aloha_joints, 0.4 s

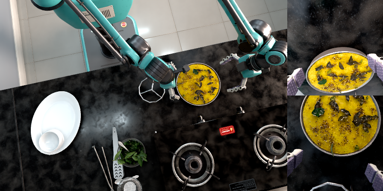R joints -37 53 131 16 74 132, 550 293 935, 5 37 -93, 99 -14 0, 116. L joints 39 61 121 17 104 51, 569 518 935, -1 -37 -93, 100 -3 0, 116. Torso joints 229. Camera 738 112 1863, -18 3 -98, 22 98 -1
[0.677, 1.071, 2.114, 0.298, 1.811, 0.895, 1.00, -0.639, 0.918, 2.293, 0.280, 1.298, 2.309, 1.00, 0.229]

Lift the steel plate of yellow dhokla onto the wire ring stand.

[0.675, 1.094, 2.143, 0.299, 1.811, 0.896, 1.00, -0.642, 0.949, 2.318, 0.279, 1.297, 2.312, 1.00, 0.229]
